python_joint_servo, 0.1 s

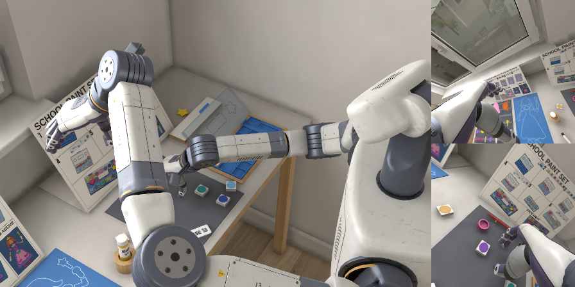R joints 21 40 -28 100 17 -75 51, 572 -322 57, 0 0 -100, 93 -37 0, 43, tips 15 18 125, 23 76 126, 6 76 125, -10 40 66, -21 39 60. L joints 109 9 -73 70 69 -97 57, 625 -10 518, 0 0 -100, -100 0 0, 96, tips 15 12 123, 21 -106 124, 4 -106 125, -13 -107 122, -28 -104 102. Torso joints 660. Base. Camera 204 746 1310, 16 -70 -69, -98 -21 -1
right.servo_j([0.370, 0.694, -0.490, 1.744, 0.290, -1.317, 0.894])
right.gripper.move(0.043)
right.move_thumb(0.015, 0.018, 0.125)
right.move_index(0.023, 0.076, 0.126)
right.move_middle(0.006, 0.076, 0.125)
right.move_ring(-0.010, 0.040, 0.066)
right.move_little(-0.021, 0.039, 0.060)
left.servo_j([1.908, 0.164, -1.273, 1.225, 1.199, -1.690, 0.993])
left.gripper.move(0.096)
left.move_thumb(0.015, 0.012, 0.123)
left.move_index(0.021, -0.106, 0.124)
left.move_middle(0.004, -0.106, 0.125)
left.move_ring(-0.013, -0.107, 0.122)
left.move_little(-0.028, -0.104, 0.102)
torso.move(0.660)
base.move(0.000, 0.000, 0.000)

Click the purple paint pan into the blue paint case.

right.servo_j([0.411, 0.616, -0.532, 1.685, 0.231, -1.320, 0.906])
right.gripper.move(0.042)
right.move_index(0.024, 0.076, 0.126)
right.move_middle(0.006, 0.076, 0.126)
left.servo_j([1.909, 0.163, -1.273, 1.226, 1.199, -1.691, 0.996])
